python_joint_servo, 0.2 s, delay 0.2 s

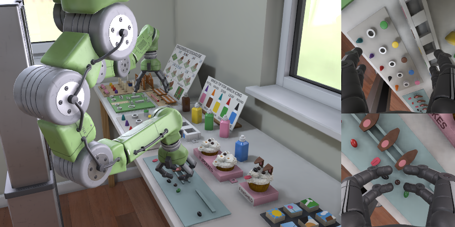R joints -34 -55 59 89 160 86 -131, 322 -5 32, 24 27 -93, 76 -65 0, 16, tips 18 -16 130, 18 16 131, -18 17 131, -18 -17 131. L joints 46 2 68 39 127 139 -129, 415 539 167, 0 0 -100, 86 -50 0, 126, tips 18 74 147, 18 -74 147, -18 -74 147, -18 74 147. Torso joints 787. Base. Camera -33 -890 639, 33 87 -37, 93 -36 -2
right.servo_j([-0.600, -0.952, 1.030, 1.547, 2.797, 1.504, -2.279])
right.gripper.move(0.016)
right.move_thumb(0.018, -0.016, 0.130)
right.move_index(0.018, 0.016, 0.131)
right.move_middle(-0.018, 0.017, 0.131)
right.move_ring(-0.018, -0.017, 0.131)
left.servo_j([0.797, 0.036, 1.179, 0.684, 2.208, 2.435, -2.259])
left.gripper.move(0.126)
left.move_thumb(0.018, 0.074, 0.147)
left.move_index(0.018, -0.074, 0.147)
left.move_middle(-0.018, -0.074, 0.147)
left.move_ring(-0.018, 0.074, 0.147)
torso.move(0.787)
base.move(0.000, 0.000, 0.000)

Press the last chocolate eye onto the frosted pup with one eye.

right.servo_j([-0.719, -0.922, 1.024, 1.545, 2.589, 1.586, -1.781])
left.servo_j([0.797, 0.037, 1.178, 0.683, 2.208, 2.434, -2.259])
